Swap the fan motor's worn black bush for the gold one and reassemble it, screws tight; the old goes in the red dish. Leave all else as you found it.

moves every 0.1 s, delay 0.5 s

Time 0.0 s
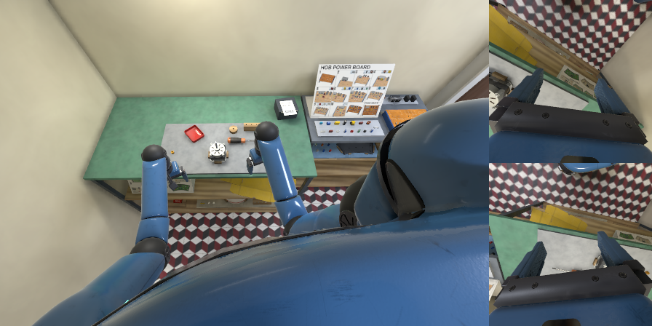C561 R517688352500600500408500461094e540652279 L423704341500600500408500461094e438644262 E477560

hold
L500498500500506500500
L500496500500515500500
L500493500500524500500
L500491500500533500500
L500490500500539500500
L500489500500542500500
L500489500500542500500
L500489500500542500500
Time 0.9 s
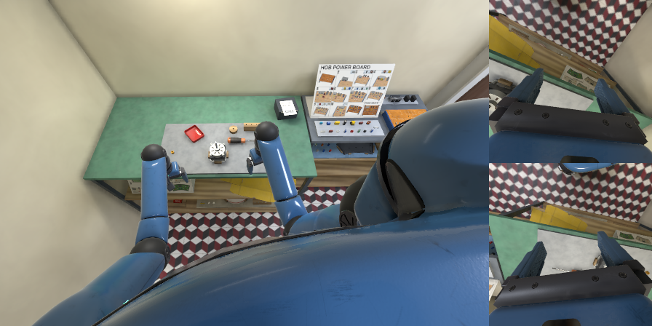C561 R517688352500600500408500461094e540652279 L423703341500600500403500476094e438644262 E477560

L500489499500541500500
L500490500500538500500
L500493500500531500500
L500494500500522500500
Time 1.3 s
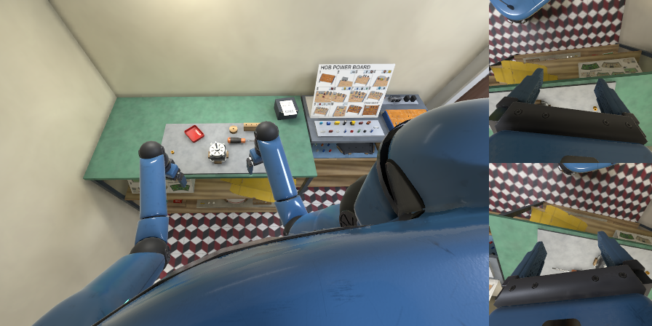C561 R517688352500600500408500461094e540652279 L423698341500600500406500535094e438644262 E477560

L500496500500513500500
L500498500500505500500
hold
hold
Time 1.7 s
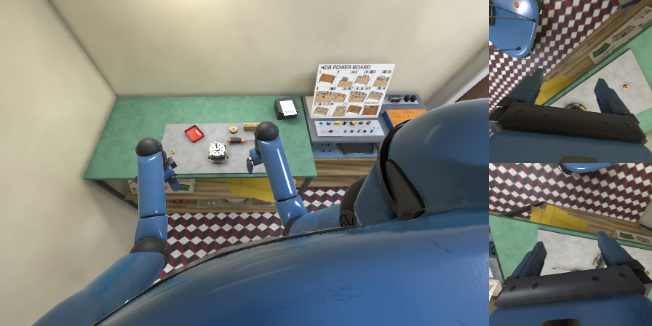C561 R517688352500600500408500461094e540652279 L423694341500600500442500582094e438644263 E477560

hold
B503499496
B508498488
B513497481
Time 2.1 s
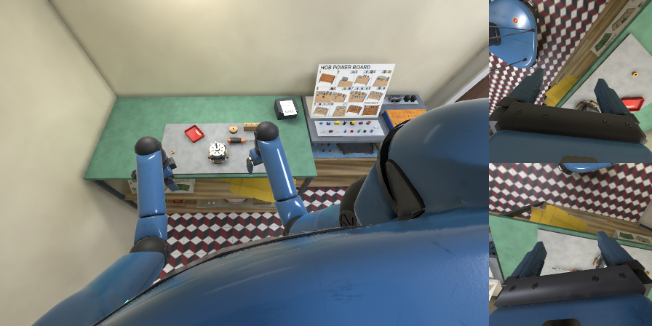C561 R517688352500600500408500461094e540652279 L423693341500600500457500590094e438644263 E477560

B518495474
B523493467
L501501502 B527492462
B529492458
B531491454
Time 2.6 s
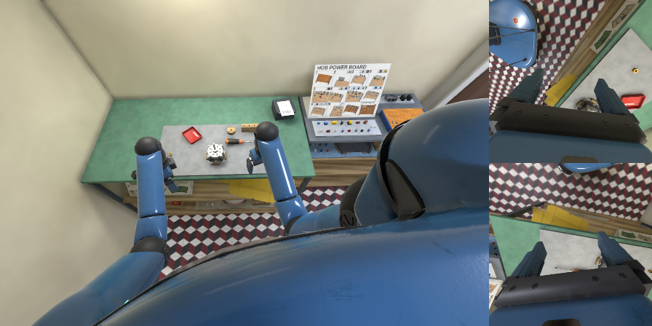C560 R517687353500600501408500461094e540652280 L423692342500600501456500590094e438644263 E477560

B533490451
B534490451
B534490450
B533490451
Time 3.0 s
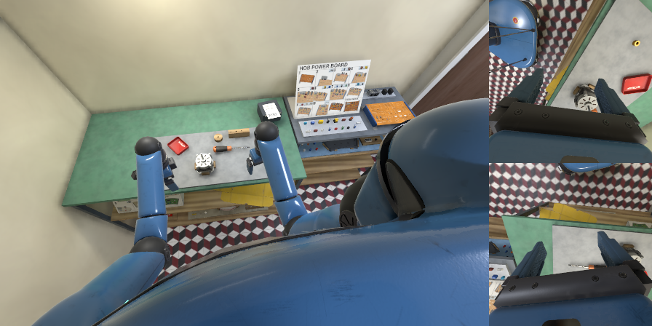C561 R517688352500600500408500461094e540652278 L423693341500600500456500590094e438644260 E477560

B531491454
B528492458
B525492463
B522493468
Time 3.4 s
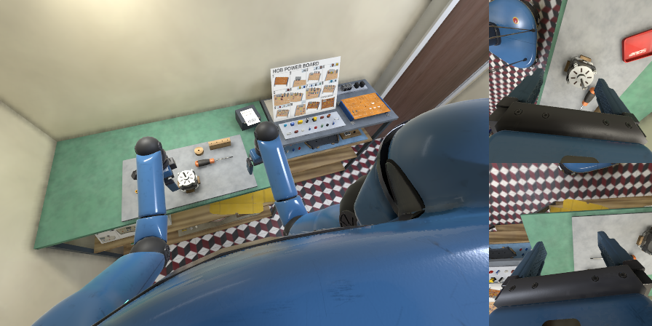C561 R517688352500600500408500461094e540652278 L423693341500600500456500590094e438644260 E477560

B518495475
B513497482
B507499489
hold
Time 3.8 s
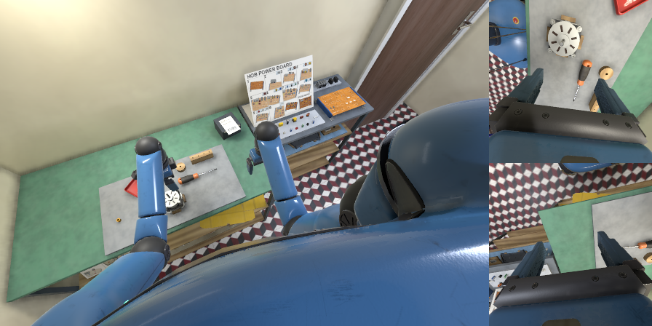C561 R517688352500600500408500461094e540652277 L423693341500600500456500590094e438644260 E477560

hold
R500498497
hold
hold
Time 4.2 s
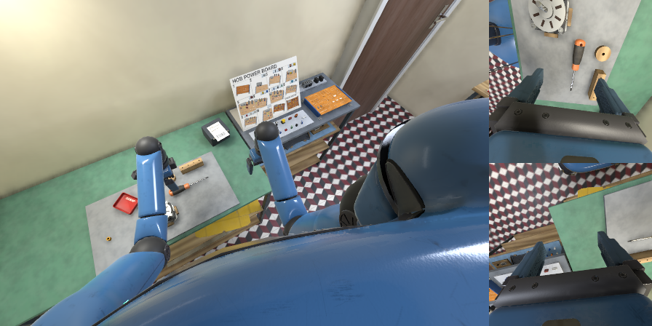C561 R517688352500600500408500461094e540652278 L423693340500600500456500590094e437644261 E477560

hold
hold
hold
hold
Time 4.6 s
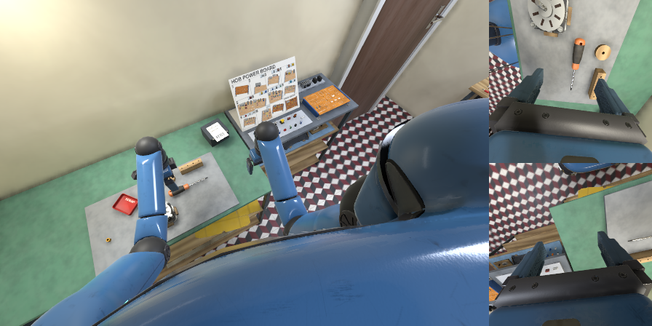C560 R517688352500600500408500461094e540652280 L423693341500600500456500590094e438644264 E477560

hold
E511500
E537500
E571500
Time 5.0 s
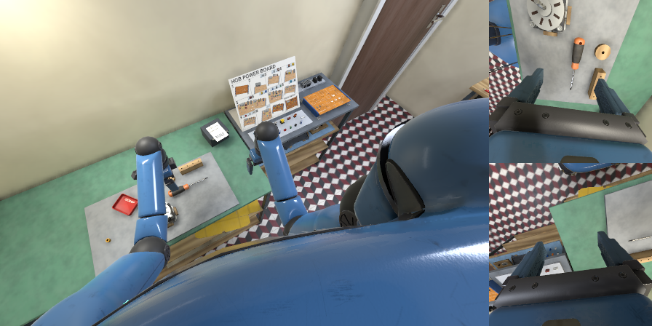C561 R517688352500600500408500461094e540652278 L423693341500600500456500590094e438644262 E477560

E602500
E622500
E626500
E614500
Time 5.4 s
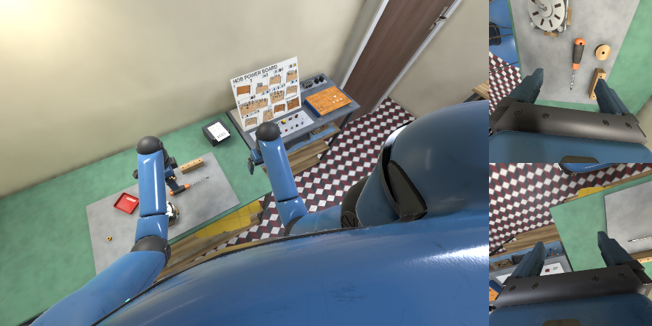C561 R520688352500600500407500463094e541652278 L426693343500600500459500591094e438644265 E478560

E587500
E552500
hold
hold
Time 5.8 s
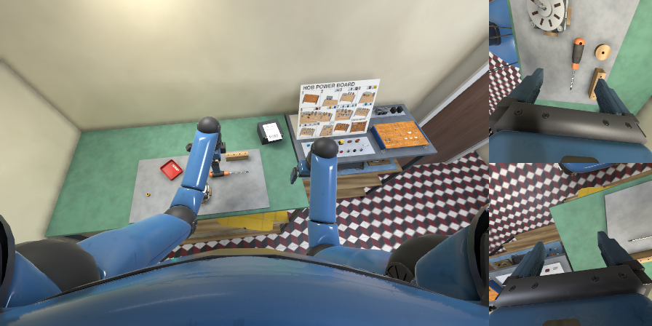C561 R568688332500600500400500506094e556652256 L479693364500600500501500600094e457644287 E503560

hold
hold
hold
hold
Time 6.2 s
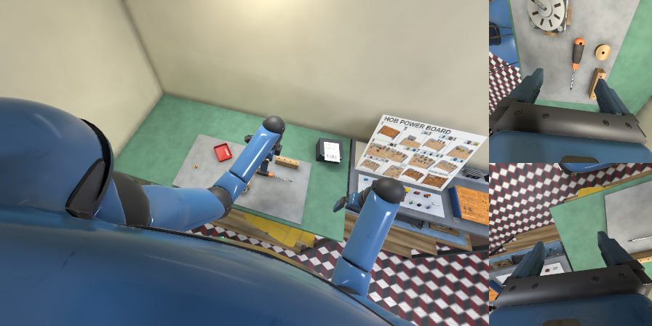C561 R598688301500600500409500541094e560652234 L526693363500600500537500593094e479644299 E524560

R496496510502500501500 L500509503500499500500
R491491521503501502500 L501518507
R487487531504501503500 L501524509500498500500
R484484539506501503500 L501527510500498500500
R482481543506502504500 L501523509500498500500
R480480544506502505500 L501516507
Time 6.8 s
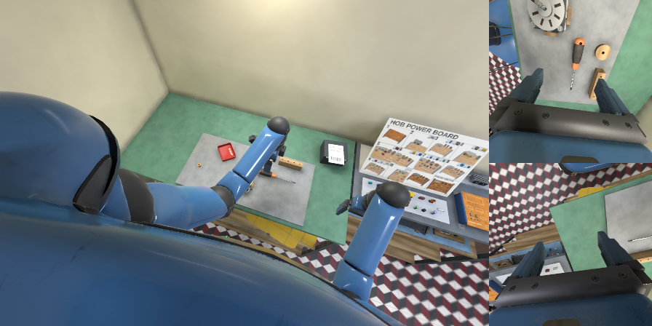C561 R599688299500600500410500543094e560652233 L528693362500600500538500592094e480644299 E525560

R480479544505502505500 L500509503501499500500
R479478543504502506500
R479477543504502506500
R479478542503502506500
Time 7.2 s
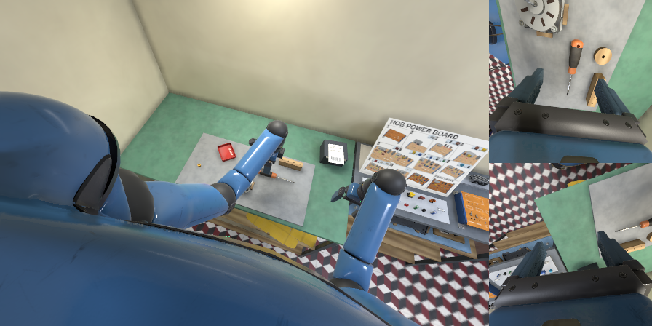C561 R594682312496600507410494544094e562650241 L529703366500600499536501593094e481642302 E525560

R478477542502502507500
R478477542502502507500
R479477542502502506500
R479476541502502506500
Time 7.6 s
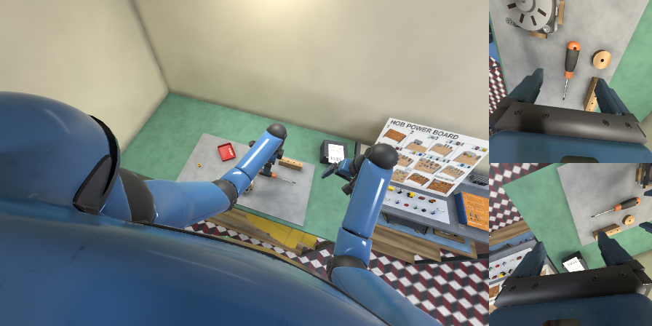C561 R585673332489598514413483546094e565646254 L529708367500600500534500594094e482642303 E525560

R480477537501502506500
R482480532501502506500
R486485525501502505500
R491489517501501503500
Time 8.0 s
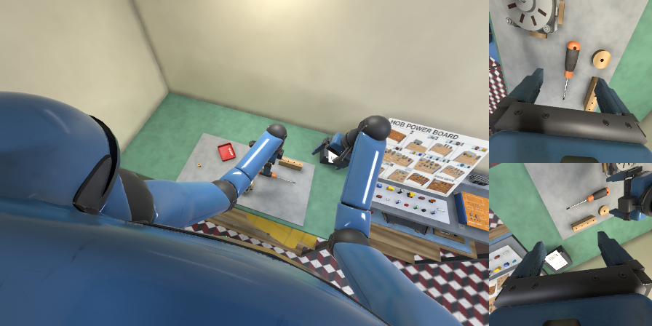C561 R575664351480596518416474548094e567638270 L529707367500600500534500594094e482642303 E525560

R496494509501501502500
hold
R500499499500500500500
R500499499
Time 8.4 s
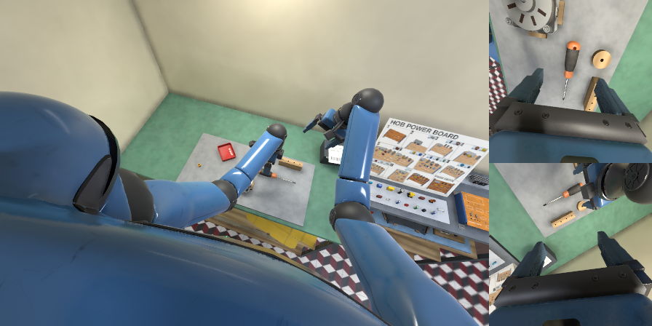C561 R566654367472594520421466550094e567628283 L529707367500600500534500594094e482642303 E525560

R500500500 L500500500
R500505500e500505500 L500505500e500505500
R500513500e500514500 L500513500e500514500
R500520500e500520500 L500519500e500520500
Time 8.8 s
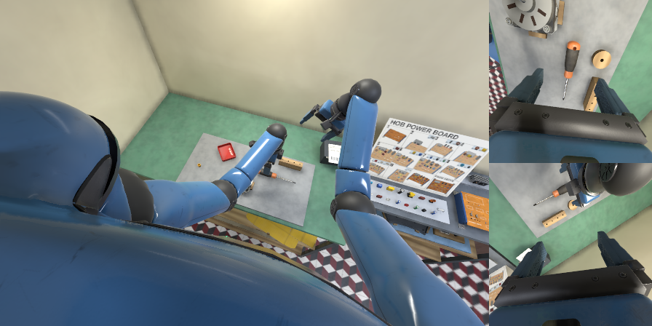C561 R564651372469593521423463551094e567624287 L529707367500600500534500594094e482642303 E525560

R500521500e500521500 L500520500e500521500
R500517500e500519500 L500517500e500519500
R500510499e500512500 L500510500e500512500
hold
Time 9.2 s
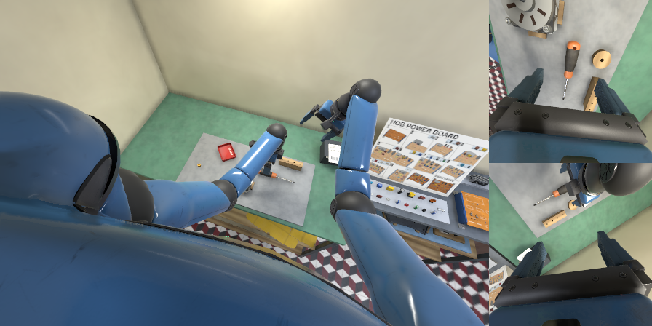C561 R564651372469593521422463551094e567624287 L529708367500600500534500594094e482642303 E525560

hold
hold
hold
hold
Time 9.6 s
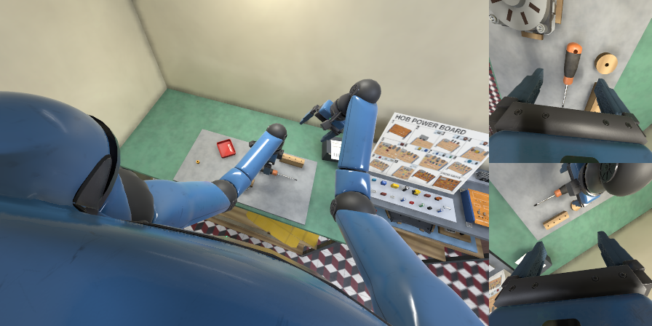C561 R564651372469593520422463551094e567624287 L529707367500600500534500594094e482642303 E525560

L507508497500500500460
L514516495500500500460
L518520493500500500460
L518521493
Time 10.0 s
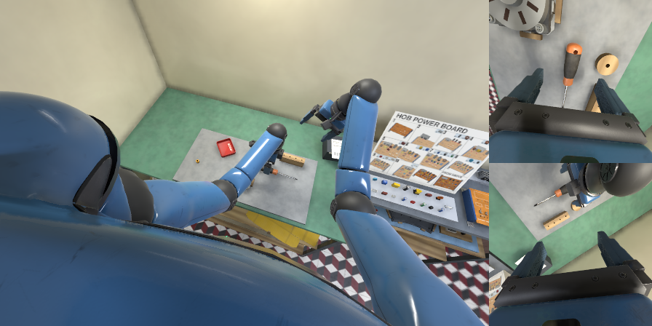C561 R564651372469593520422463551094e567624287 L529707368500600500534500594094e482642303 E525560

L512522496
L505522498
L501518499
L500513500500500499460
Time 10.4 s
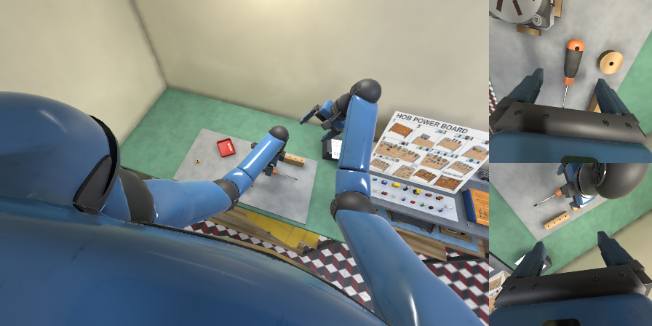C561 R564651372469593520422463551094e567624287 L532711366500600500534500594094e484641304 E525560

L500506500
hold
hold
L500500500500500500465
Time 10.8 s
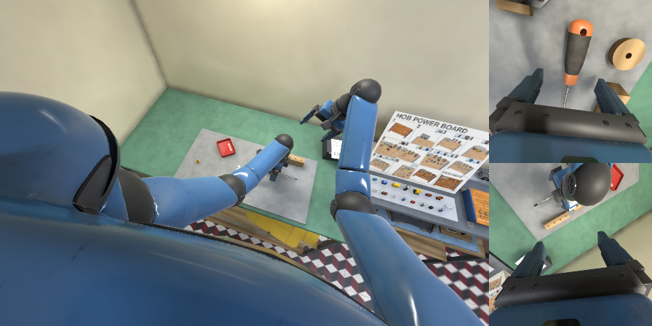C561 R564651372469593520422463551094e566624287 L537721365500600500534500594088e488638307 E525560

hold
hold
hold
hold
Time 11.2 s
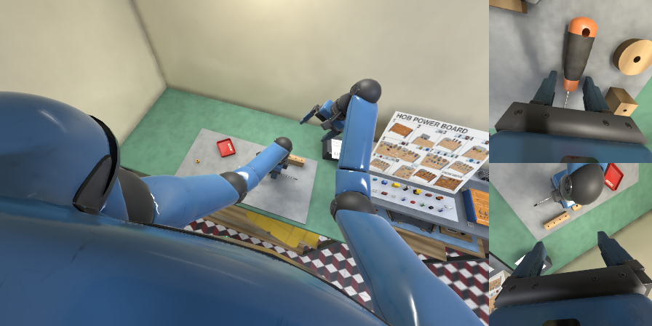C561 R564651372469593520422463551094e567624287 L538724364500600500534500594048e489637307 E525560

hold
L500488500
L500476500500499500500
L499467499498495499500
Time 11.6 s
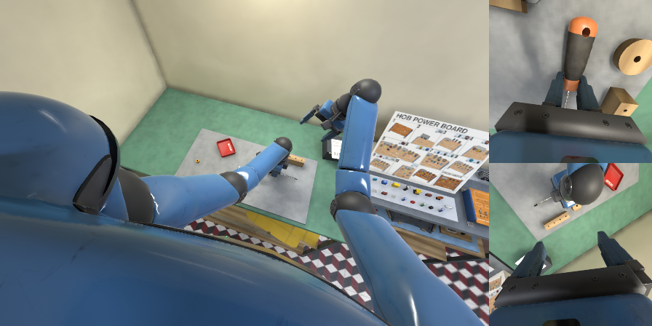C561 R564651372469593520422463551094e567624287 L538724364500600500534500594026e489637308 E525560

L499465498495489499500
L500474499491481497500
L500486499489475496500
R500500501 L500491499488473496500
L500491500487473496500
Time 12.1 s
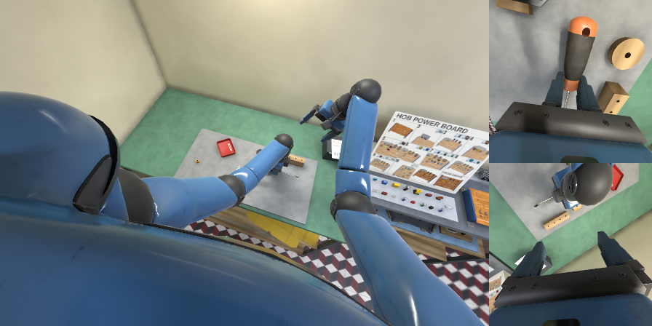C561 R564651372469593520422463551094e567624287 L537718364501600500533500594026e487638306 E525560

L499491500487473497500
L498491499486473498500
L498490499486474499500
L497489500486474499500
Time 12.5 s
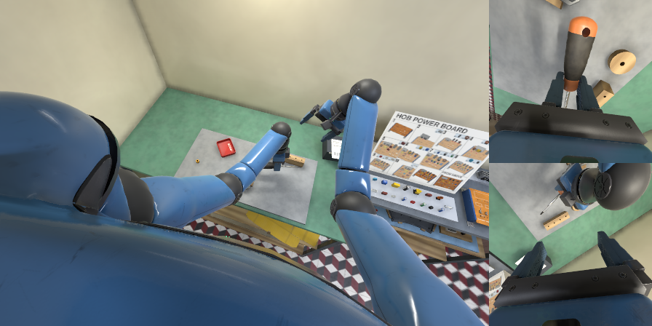C561 R564651372469593520422463551094e567624287 L537708364508599488502512599026e486638308 E525560

L497490500485474500500
L496489501484474500500
L496489502484475500500
L495489502484475501500
